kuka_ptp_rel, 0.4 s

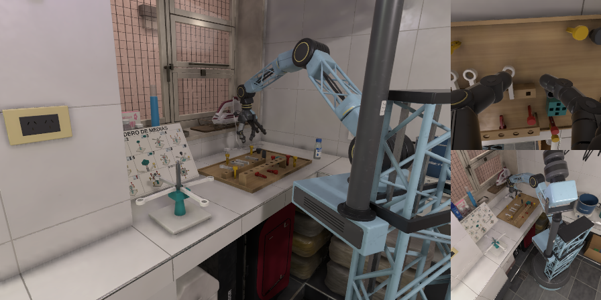R joints 2 46 15 72 -17 63 84, 877 69 148, 2 -7 -100, 36 -93 7, 38, tips 0 -32 176, 30 125 157, 0 30 178, -30 125 157. Torso joints 501. Base. Camera -502 727 503, 90 -34 -27, -35 -94 1

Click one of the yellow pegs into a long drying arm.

PTP_REL {A1 2.53, A2 10.68, A3 0.54, A4 -18.63, A5 -1.35, A6 7.63, A7 -5.68}
GRIP(37.8)
